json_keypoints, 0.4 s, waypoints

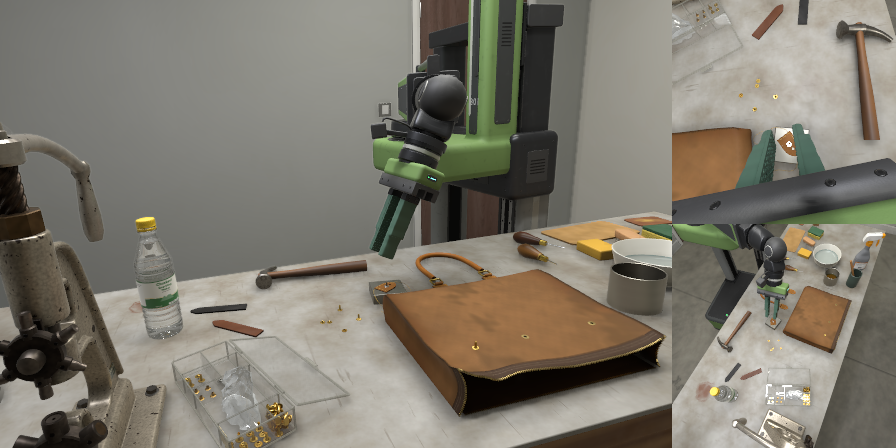R 401 475 91, 44 0 -90, 0 -100 0, 24. Camera 705 1085 330, -33 -90 -28, -93 36 -6
{"arm": {"points": [348.1, 475.1, 198.1, 401.3, 497.1, 90.5, 401.3, 453.3, 90.5]}}

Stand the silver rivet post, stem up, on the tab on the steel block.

{"arm": {"points": [350.2, 475.1, 226.1, 401.5, 497.1, 117.6, 401.4, 453.3, 117.5]}}
